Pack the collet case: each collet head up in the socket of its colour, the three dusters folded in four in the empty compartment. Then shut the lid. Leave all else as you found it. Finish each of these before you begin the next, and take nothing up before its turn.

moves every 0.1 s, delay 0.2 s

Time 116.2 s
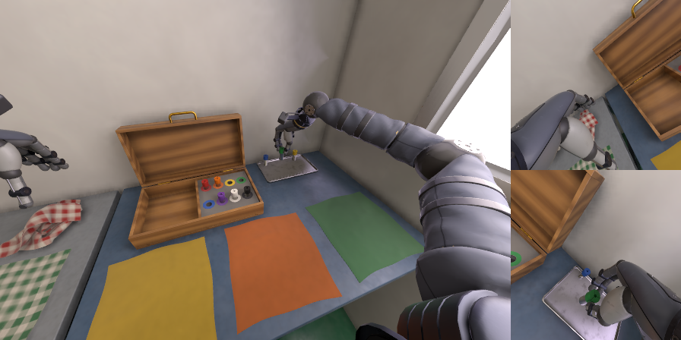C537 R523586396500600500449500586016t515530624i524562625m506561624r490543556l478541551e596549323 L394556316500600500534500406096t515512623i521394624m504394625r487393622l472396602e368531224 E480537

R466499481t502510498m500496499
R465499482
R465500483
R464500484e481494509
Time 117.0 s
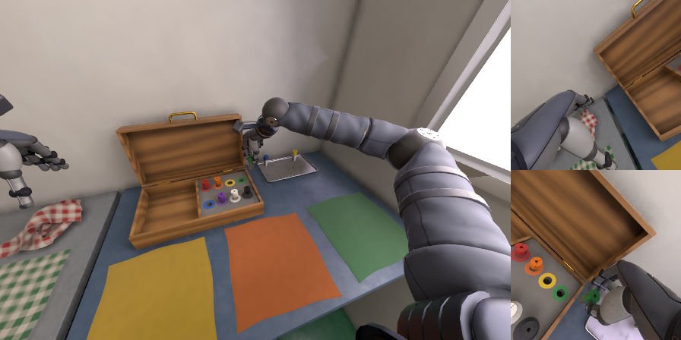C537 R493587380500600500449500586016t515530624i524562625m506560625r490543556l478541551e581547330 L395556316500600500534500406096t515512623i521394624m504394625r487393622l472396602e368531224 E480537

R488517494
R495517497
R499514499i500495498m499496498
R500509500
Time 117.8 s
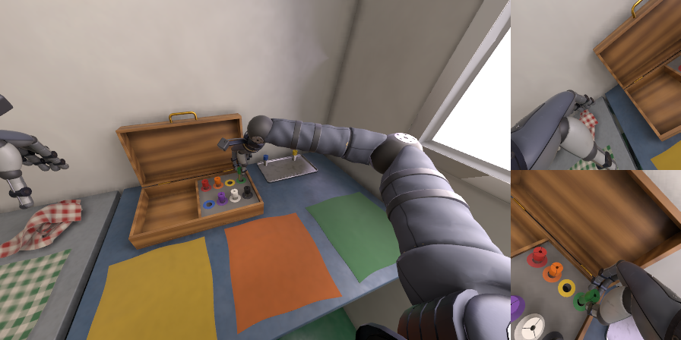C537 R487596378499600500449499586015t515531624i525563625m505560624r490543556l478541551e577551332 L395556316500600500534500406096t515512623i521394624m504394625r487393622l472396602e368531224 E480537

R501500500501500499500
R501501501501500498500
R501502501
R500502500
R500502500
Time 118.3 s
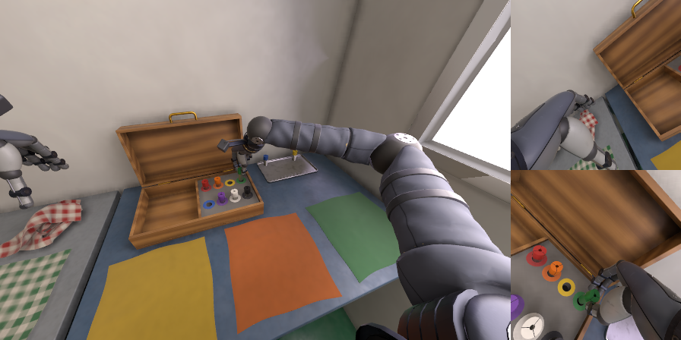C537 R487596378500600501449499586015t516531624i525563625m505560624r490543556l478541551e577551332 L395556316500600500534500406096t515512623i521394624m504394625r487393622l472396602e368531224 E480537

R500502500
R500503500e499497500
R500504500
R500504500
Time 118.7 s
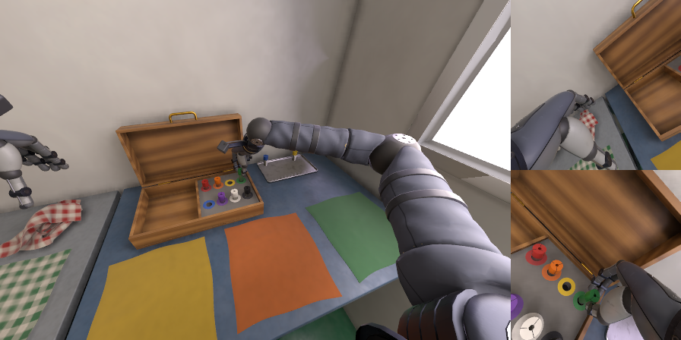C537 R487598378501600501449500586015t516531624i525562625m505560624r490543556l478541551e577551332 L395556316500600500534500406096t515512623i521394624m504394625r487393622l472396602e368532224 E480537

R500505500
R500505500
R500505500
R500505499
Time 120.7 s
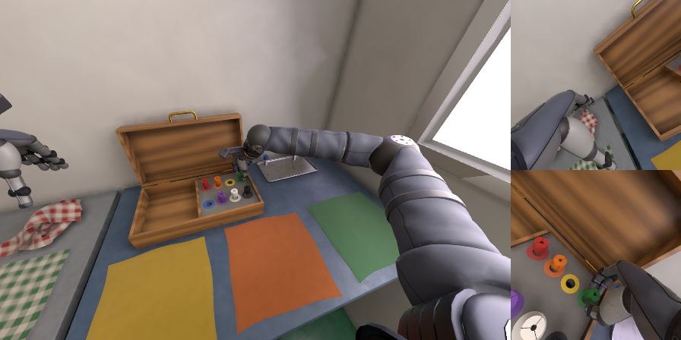C537 R487602378501600501449500586027t515525624i525568626m505566624r490543557l478541552e577553332 L395556316500600500534500406096t515512623i521394624m504394625r487393622l472396602e368531224 E480537

Rr500500504l500499502
Rr500500504l500500502
Rr500500502l500500502
Rr500500502
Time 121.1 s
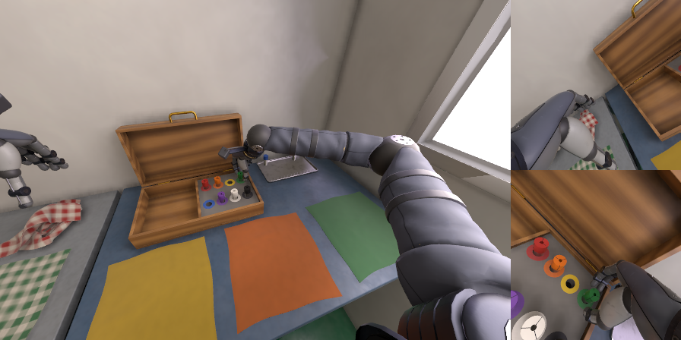C537 R487602378501600501449500586037t515521624i524573626m506573625r490541562l478539557e577553332 L395556316500600500534500406096t515512623i521394624m504394625r487393622l472396602e368531224 E480537

Rr500500502
R500499500r500500502l500500501
Rr500499501
Rr500499501
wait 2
R500494499t500502500i500498500m500499500
R501488500t500507499i500496499m500497499r500500498l501500499
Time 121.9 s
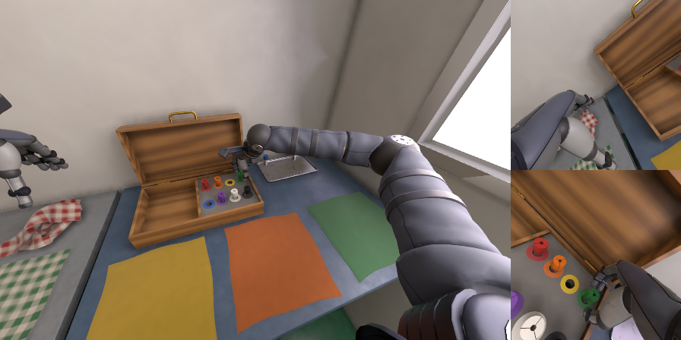C537 R487602378501600501449500586037t515521624i524573626m506573625r490540566l478539559e577552332 L395556316500600500534500406096t515512623i521394624m504394625r487393622l472396602e368531224 E480537

R503481501t500502500i500498500m500499500r500500499l501500500
R507479503t500505499i500497499m500497499r500500499l501500499
R516482508t500498501i500501501m500500501r500500501l500500501
R526487514i500501500
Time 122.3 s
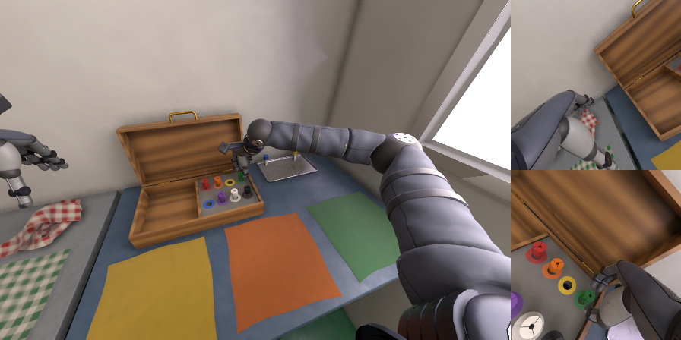C537 R488596378500600501449499586031t515525624i524570625m506571625r490540565l479539559e578550332 L395556316500600500534500406096t515512623i521394624m504394625r487393622l472396602e368531224 E480537

R534493517
R537498518t500499500e523500490
R538500519e523500489
R538500520e520502490
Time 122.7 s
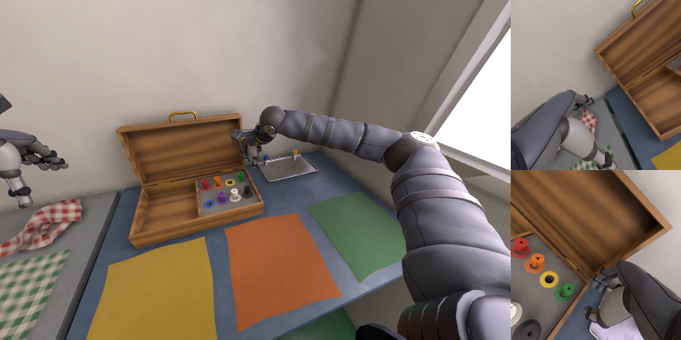C537 R498591383501600501449500586033t515523625i524571625m506571626r490540566l479539560e584550329 L395556316500600500534500406096t515512623i521394624m504394625r487393622l472396602e368531224 E480537

R537501522501501500500e517504491
R535500524502502501500e513504493
R532500527504503502500e512505493
R530500529507504503500e511504493
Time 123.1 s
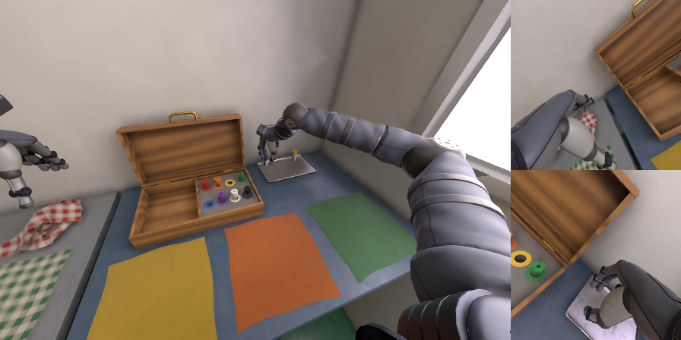C537 R516591394500600502450499586033t515523624i524571625m506571626r490540566l479539560e594551324 L394556316500600500534500406096t515512623i521394624m504394625r487393622l472396602e368531224 E480537

R530500530508505504500
R529500530507506504500
R529500530507506503500
R529501529507505503500
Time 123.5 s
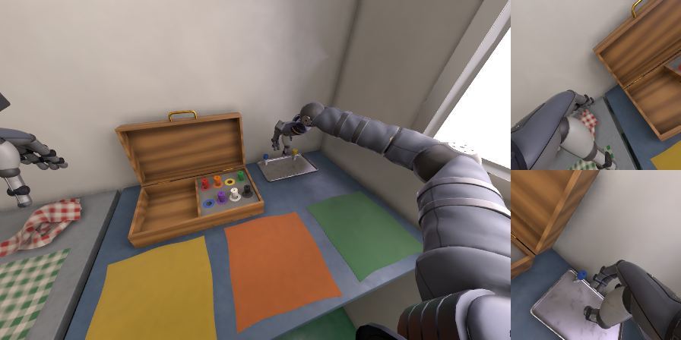C537 R529590407495599511456488589033t515523624i524571625m506571626r490540566l479539560e598552322 L395555316500600500534500406096t515512623i521394624m504394625r487393622l472396602e368531224 E480537

R528500529508505504500
R527501528507505504500
R523503524506505503500
R518507518505504502500e500502500
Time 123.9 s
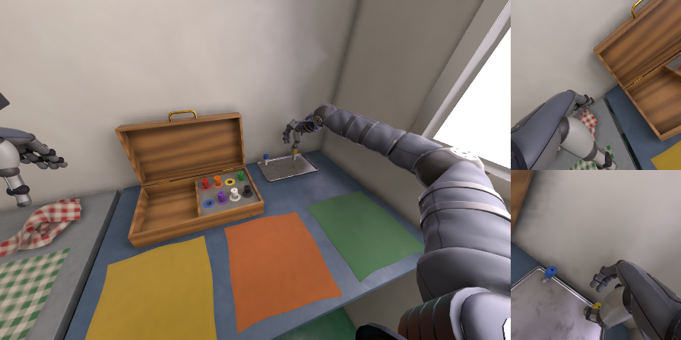C537 R541591420491597522463477590033t515523624i524571625m506571626r490540566l479539560e599555321 L395555316500600500534500406096t515512623i521394624m504394625r487393622l472396602e368531224 E480537

R511512512504502501500
R507516507
R503516504
R501511502
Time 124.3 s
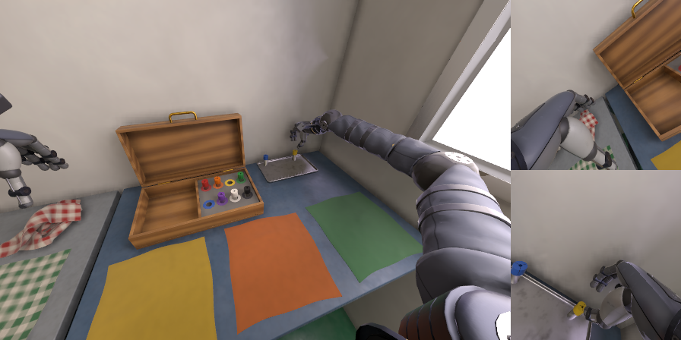C537 R548596427490595528468470590033t515523624i524571625m506571626r490540566l479539560e599558322 L395556316500600500534500406096t515512623i521394624m504394625r487393622l472396602e368531224 E480537

R500505500
hold
R500500499
hold
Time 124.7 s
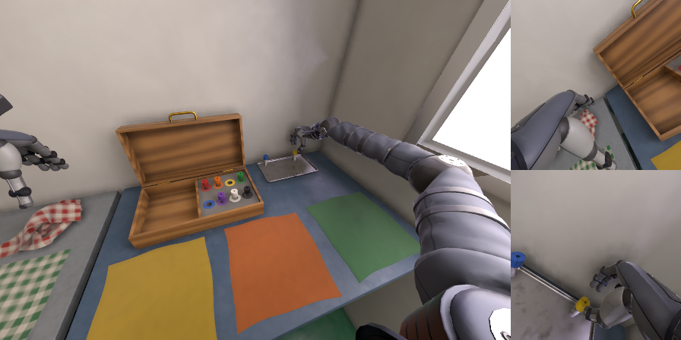C537 R549599428490595528468470590033t515523624i524571625m506571626r490540566l479539560e599559322 L395556316500600500534500406096t515512623i521394624m504394625r487393622l472396602e368531224 E480537

hold
R500503500
R500506500
R500509500
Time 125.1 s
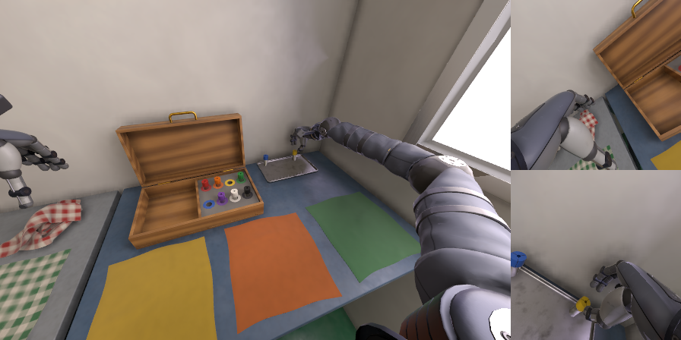C537 R549600428490595528468470590033t515523624i524571625m506571626r490540566l479539560e599559322 L395556316500600500534500406096t515512623i521394624m504394625r487393622l472396602e368531224 E480537

R500511500
R499512500
R499511500
R500509500
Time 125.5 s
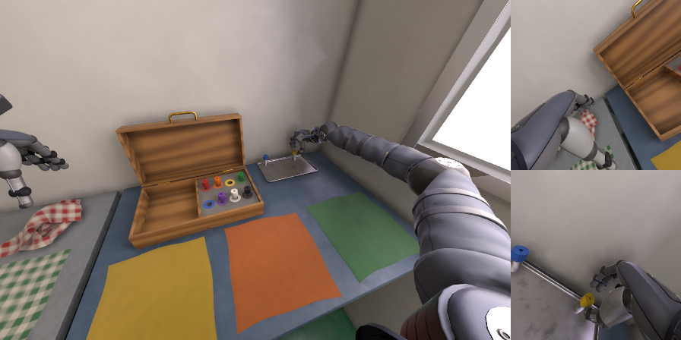C537 R548605428490595528468470590033t515523624i524571625m506571626r490540566l479539560e598561322 L395556316500600500534500406096t515512623i521394624m504394625r487393622l472396602e368531224 E480537

R500507501
hold
hold
hold
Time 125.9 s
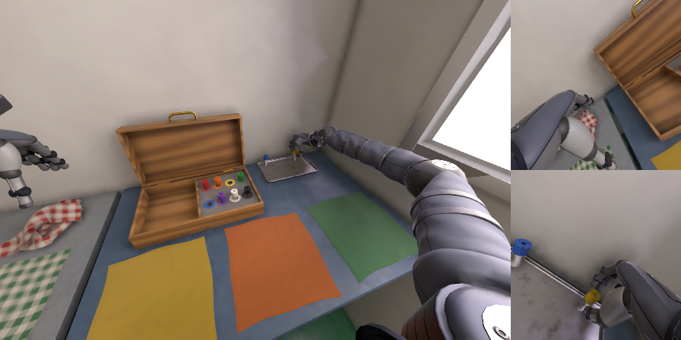C537 R548608428490595528468470590033t515523624i524571625m506571626r490540566l479539560e598562322 L395556316500600500534500406096t515512623i521394624m504394625r487393622l472396602e368531224 E480537

Rt500505500i500492500m500494500
Ri500490500
Rt500505500i500495500m500494500
Rt500505500i500496500m500494500
Rt500501500i500499500m500499500
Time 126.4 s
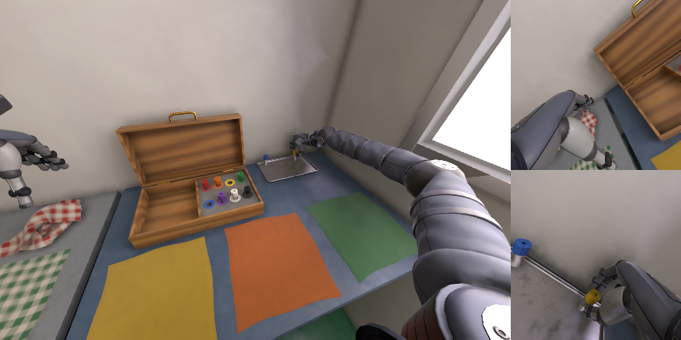C537 R548608428490595528468470590022t515527625i524563625m506565626r490540566l479539560e598562322 L395556316500600500534500406096t515512623i521394624m504394625r487393622l472396602e368531224 E480537

Rt500505498i499497499m500498498r500500499l500500499
Rt501509497i499495498m500497497r500500497l500500497
Rt501511497i499495498m500496498l501500497
Ri499494499r500500497
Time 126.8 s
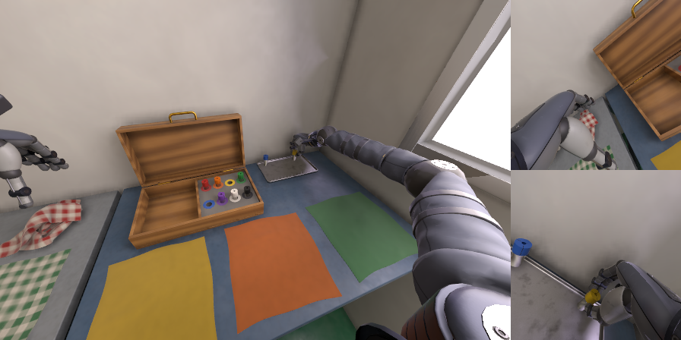C537 R548608428490595528468470590019t515529624i523563625m506562624r490540565l478539559e598562322 L395556316500600500534500406096t515512623i521394624m504394625r487393622l472396602e368531224 E480537

Rr500500497l501501498
Rl501500498
Rt501510498i499493498m500496499r500500497l500500498
Rr500500497l500500498
R500497499
R500493499t501511497r500501497l500501498
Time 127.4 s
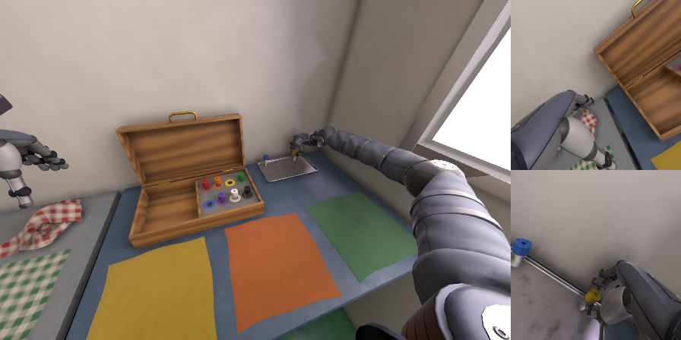C537 R548608428490595528468470590017t515530624i523562625m507561624r490540560l479540555e598562322 L395556316500600500534500406096t515512623i521394624m504394625r487393622l472396602e368531224 E480537

R500486500
R500480500
R500474500r499501499l500501499
R500470500
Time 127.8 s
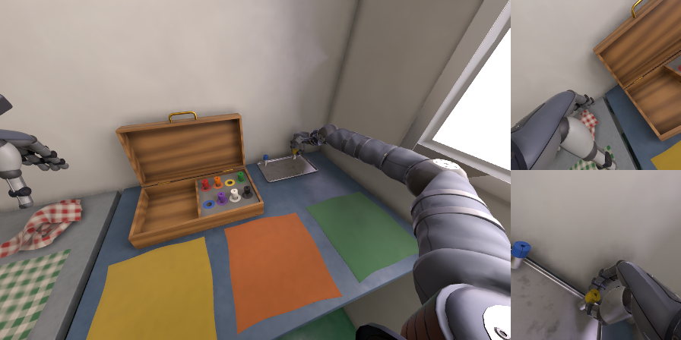C537 R548605428490595528468470590017t515530624i523562625m507561625r491541557l479541553e598561322 L395556316500600500534500406096t515512623i521394624m504394625r487393622l472396602e368531223 E480537

R497467497e501486500
R492467492r500501499l500501499e502485498
R486474484
R479487477
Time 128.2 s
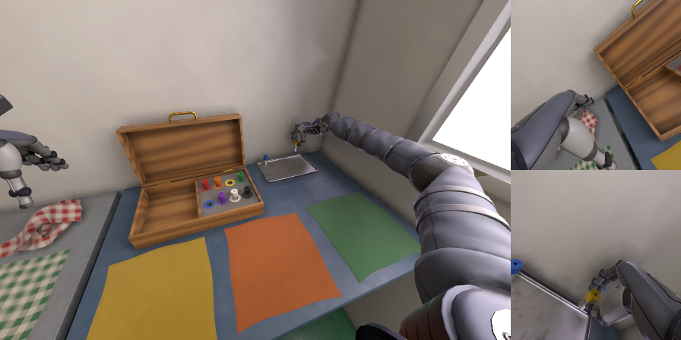C537 R547591427490595528468470590017t515530624i523562625m507561625r490542557l478542552e599556322 L395557316500600500534500406096t515512623i521394624m504394625r487393622l472396602e368532223 E480537

R475495473
R473499471
R473499471
R472500471
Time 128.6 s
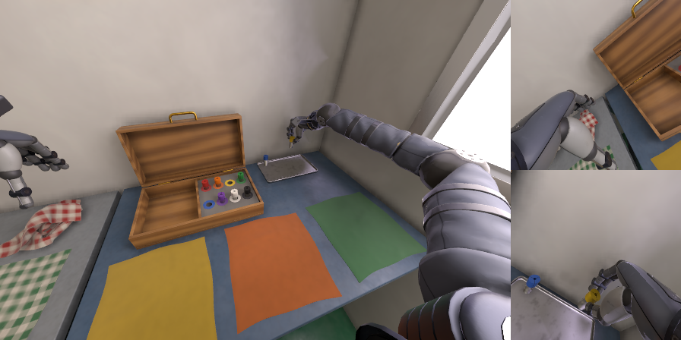C537 R538586417490595528468470590017t515530624i523562625m507561625r490542556l478542551e602555319 L395556316500600500534500406096t515512623i521394624m504394625r487393622l472396602e368531224 E480537

R473500472e501496499
R473500472
R473499471
R473500471
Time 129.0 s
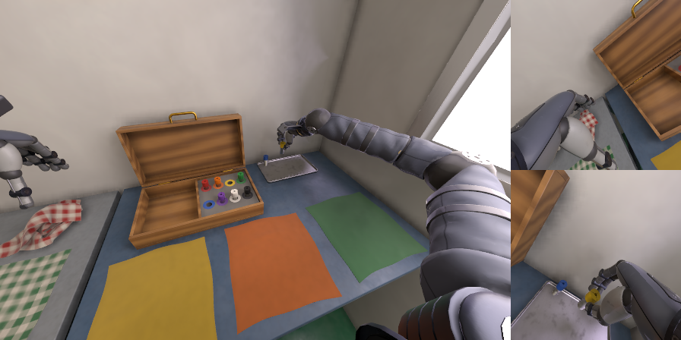C537 R527586405490595529468470590017t515530624i523562625m507561625r490542556l478542551e602554319 L395557316500600500534500406096t515512623i521394624m504394625r487393622l472396602e368532223 E480537

R472499472
R470499474499500500500
R469500477e485495510
R467500480499500500500
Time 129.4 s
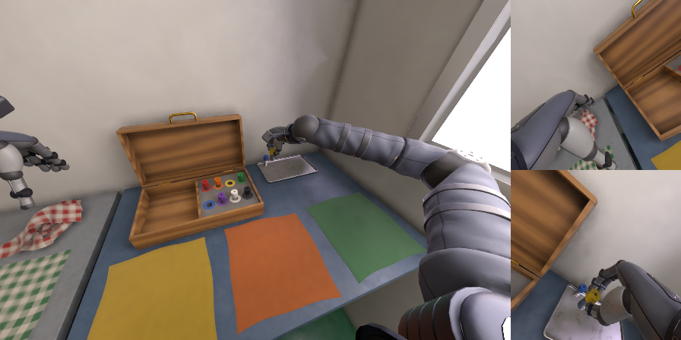C537 R514586393490595528468470590017t515530624i523562625m507561625r490542556l478542551e599554321 L395557316500600500534500406096t515512623i521394624m504394625r487393622l472396602e368532223 E480537

R465499482
R464499483499499501500
R464500483
R465500483499500500500
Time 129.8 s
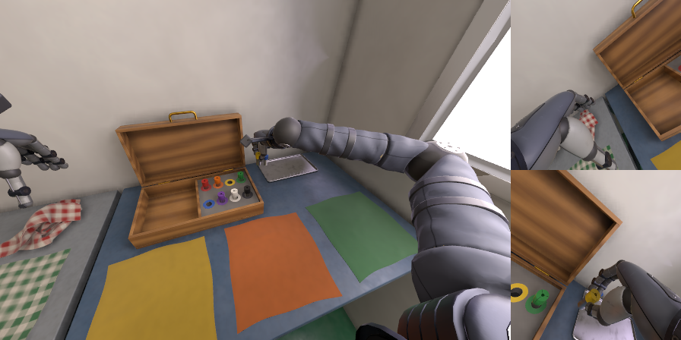C537 R500585384490596527468471590017t515530624i523562625m507561625r490542556l478542551e590552327 L395556316500600500534500406096t515512623i521394624m504394625r487393622l472396602e368531224 E480537

R465500484499500500500e471497512
R466501484499500501500e471494510
R471506486499500501500e476500508
R480514490e480507506
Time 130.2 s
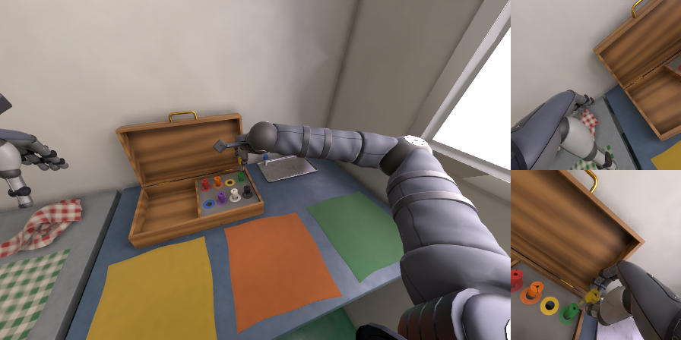C537 R484586377489596526468472591017t515530624i523562625m507561625r490542556l478542551e577551332 L395556316500600500534500406096t515512623i521394624m504394625r487393622l472396602e368531224 E480537

R489518495e490508503
R496518498
R499513499
R500509499
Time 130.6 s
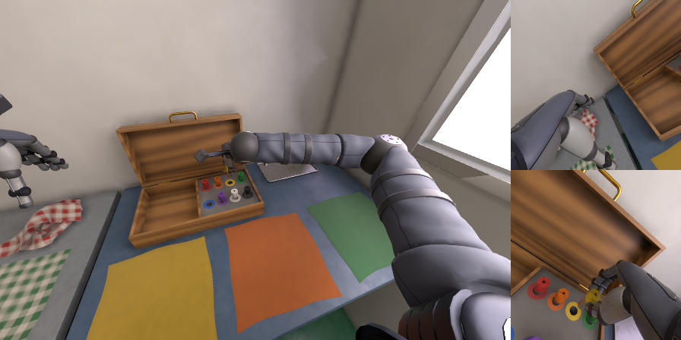C537 R477591373488596525469472591017t515530624i523562625m507561625r490542556l478542551e571553334 L395555316500600500534500406096t515512623i521394624m504394625r487393622l472396602e368531224 E480537

R500505500
R500502500
hold
hold
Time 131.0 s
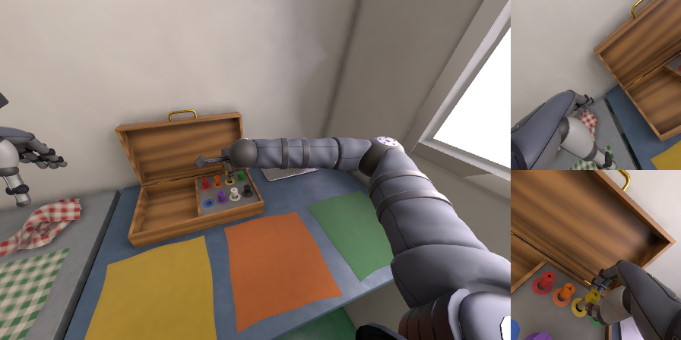C537 R476594373488596525469472591017t515530624i523562625m507561625r490542556l478542551e571555334 L395555316500600500534500406096t515512623i521394624m504394625r487393622l472396602e368531224 E480537

hold
R501501501500500499500
R500502502500500498500
R500503501
R500502500
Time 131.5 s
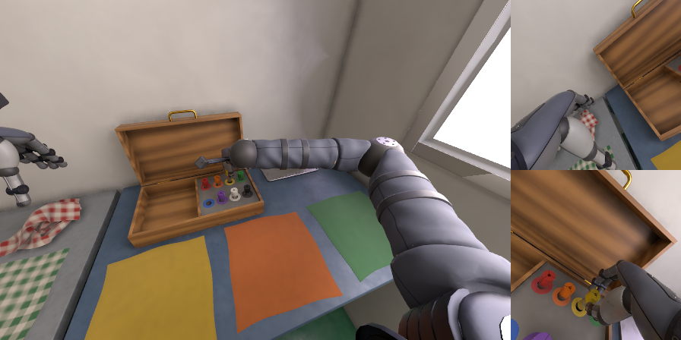C537 R476595373490596525468473591017t515530624i523562625m507561625r490542556l478542551e571555334 L395555316500600500534500406096t515512623i521394624m504394625r487393622l472396602e368531224 E480537

R500502500
R500502500
R500503500
R500504500
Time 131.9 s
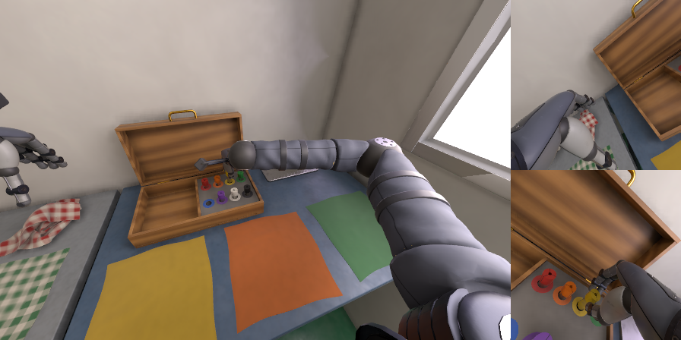C537 R476596374490596525468473591017t515530624i523562625m507561625r490542556l478542551e571555334 L395555316500600500534500406096t515512623i521394624m504394625r487393622l472396602e368531224 E480537

R501505499
R501505499
R500505500
R500505500
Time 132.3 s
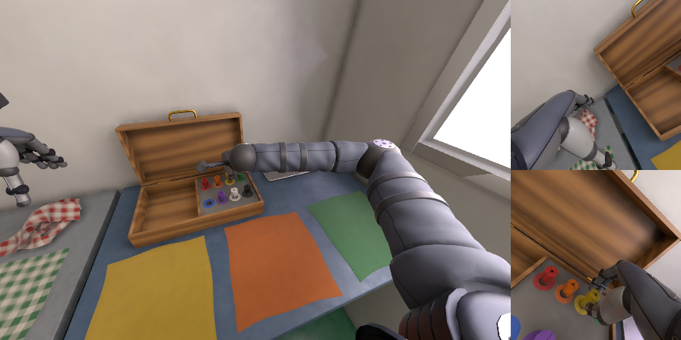C537 R477598373490596525468473591017t515530624i523562625m507561625r490542556l478542551e571556334 L395555316500600500534500406096t515512623i521394624m504394625r487393622l472396602e368531224 E480537

R500505500
R500504500
R500503500
hold
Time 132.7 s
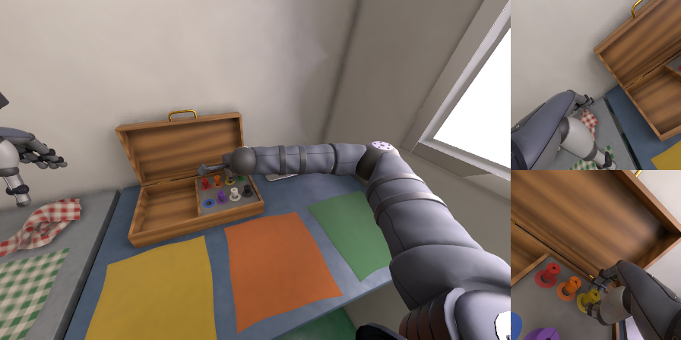C537 R476601374490596525468473591017t515530624i523562625m507561625r490542556l478542551e571558334 L395555316500600500534500406096t515512623i521394624m504394625r487393622l472396602e368531224 E480537

hold
Rt501508498i500495498m499498499r500501500
Rt500503500i500498500m500499500
Rt500499500i500501500m500501500r500499500
Rt500498500i499502500m501502500r500499500
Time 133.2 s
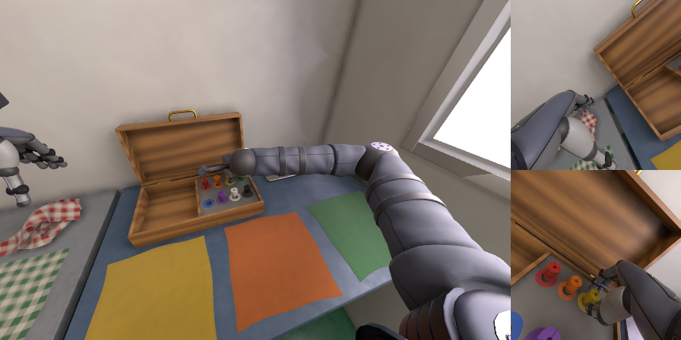C537 R476601374490596525468473591017t515530624i524562625m506561624r490543556l478542551e571558334 L395555316500600500534500406096t515512623i521394624m504394625r487393622l472396602e368531224 E480537

Rt500497500i499503500m500504500
Rt500496500i500504500m500505500
Rt500493500i500509500m500509500r500499502l500498503
Rr500499506l501497505
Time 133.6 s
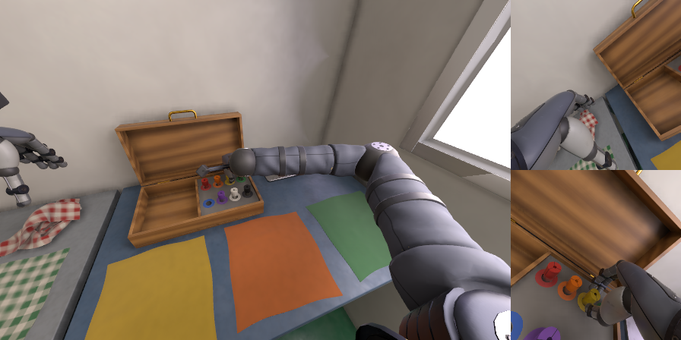C537 R476601374490596525468473591022t515527624i523564625m507563625r490542556l478542551e571558334 L395555316500600500534500406096t515512623i521394624m504394625r487393622l472396602e368531224 E480537

Ri500505500m500506501l500499503
Rl501499505
Rr500500502
Rr500500502l501499504
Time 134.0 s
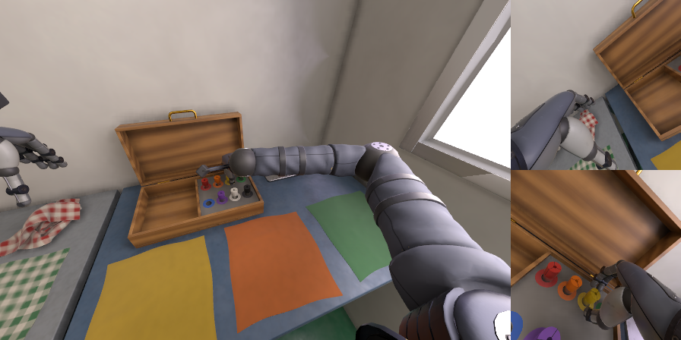C537 R476601374490596525468473591037t515521624i523573626m507573625r490541561l478540555e571558334 L395555316500600500534500406096t515512623i521394624m504394625r487393622l472396602e368531224 E480537

R500499500r500500502l500500502
Rr500500502
Rr500500502l500500501
hold
hold
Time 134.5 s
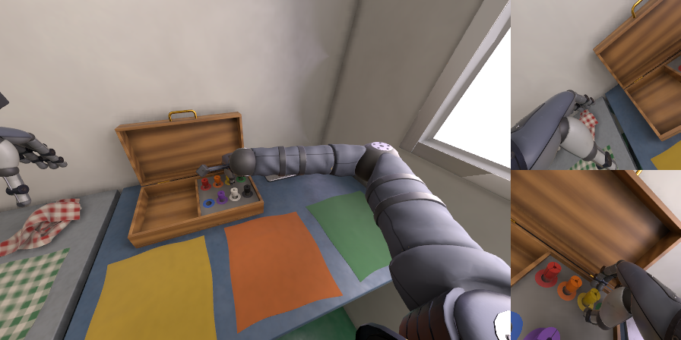C537 R476601374490596525468473591038t515520624i523573626m507573626r490541565l479539559e571558334 L395555316500600500534500406096t515512623i521394624m504394625r487393622l472396602e368531224 E480537

R501493500t501503500i500498500m500498500
R501487500t501507499i500496499m500496499r500500499l500500498
R503480501t500502500i500499500m500498500r500500501l501500500
R507478503e507488498
R518481508i500501500l500500501e517488495
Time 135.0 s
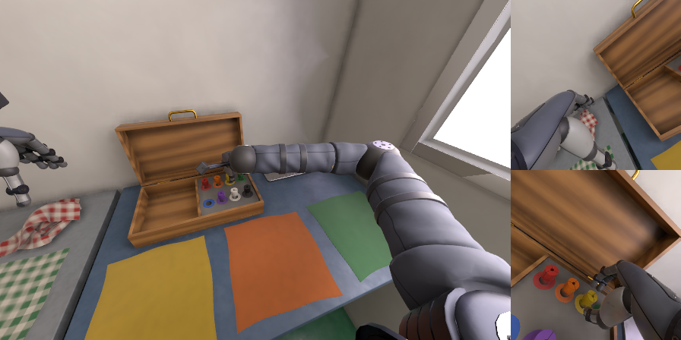C537 R477597374490596525468473591031t515524624i523570625m507571625r490541565l479539559e571556334 L395555316500600500534500406096t515512623i521394624m504394625r487393622l472396602e368531224 E480537

R529487513e525494492
R537493517e532499489
R539499518e533501487
R540500519e531502486
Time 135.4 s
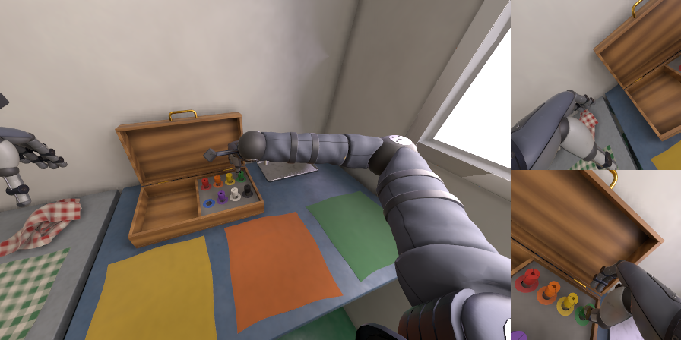C537 R486590378490596525468473591033t515523624i523571625m507571626r490541566l479539560e581553331 L395555316500600500534500406096t515512623i521394624m504394625r487393622l472396602e368531224 E480537

R540500519e530503485
R540500519e529502484
R539500520e524500485
R533500526501500500500
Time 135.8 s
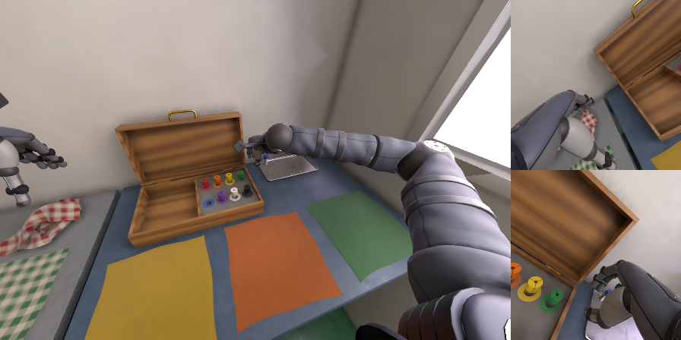C537 R501590385490596525468473591033t515523624i523571625m507571626r490541566l479539560e592553326 L395555316500600500534500406096t515512623i521394624m504394625r487393622l472396602e368531224 E480537

R524500532
R509500538501500500500
R498501541
R492503539502501500500
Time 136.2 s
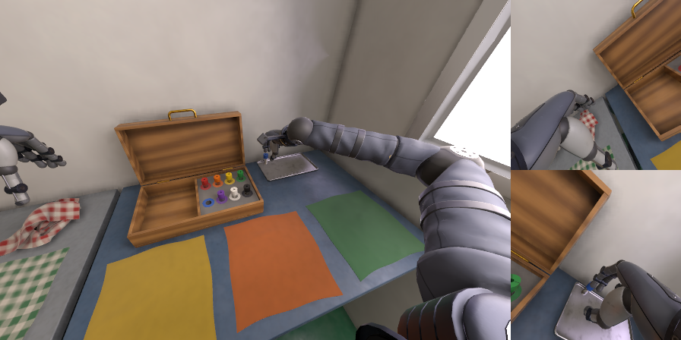C537 R516589399490596526468472591033t515523624i523571625m507571626r490541566l479539560e597553323 L394554316500600500534500406096t515512623i521394624m504394625r487393622l472396602e368531224 E480537

R492506534
R495512524e483503509
R497518513501500500500e491505505
R499517505e497506502
